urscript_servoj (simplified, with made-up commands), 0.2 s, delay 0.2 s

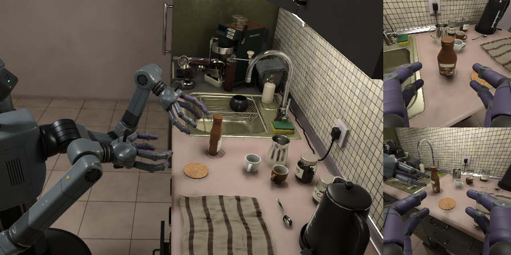R joints 61 -13 -51 94 -121 55 -94, 398 455 147, 7 97 -24, 100 -7 0, 88, tips 22 -54 176, 22 53 176, -22 53 176, -22 -53 176. L joints -31 41 106 122 -112 101 -93, 265 705 130, 68 49 -54, 58 -81 0, 112, tips 22 65 176, 22 -65 176, -22 -65 176, -22 65 176. Torso joints 382. Camera 1255 -72 853, -68 52 -52, 58 82 7
right: servoj([1.0582, -0.2192, -0.8975, 1.6328, -2.1123, 0.9560, -1.6362])
right: rq_move(107)
right: set_thumb([0.022, -0.054, 0.176])
right: set_index([0.022, 0.053, 0.176])
right: set_middle([-0.022, 0.053, 0.176])
right: set_ring([-0.022, -0.053, 0.176])
left: servoj([-0.5388, 0.7159, 1.8575, 2.1314, -1.9490, 1.7573, -1.6285])
left: rq_move(67)
left: set_thumb([0.022, 0.065, 0.176])
left: set_index([0.022, -0.065, 0.176])
left: set_middle([-0.022, -0.065, 0.176])
left: set_ring([-0.022, 0.065, 0.176])
set_torso([0.382])

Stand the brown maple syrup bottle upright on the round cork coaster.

right: rq_move(106)
right: set_middle([-0.022, 0.054, 0.176])
right: set_ring([-0.022, -0.054, 0.176])
left: servoj([-0.5392, 0.7014, 1.7968, 2.1164, -1.9785, 1.6967, -1.6345])
left: rq_move(91)
left: set_thumb([0.022, 0.059, 0.176])
left: set_index([0.022, -0.057, 0.176])
left: set_middle([-0.022, -0.057, 0.176])
left: set_ring([-0.022, 0.057, 0.176])
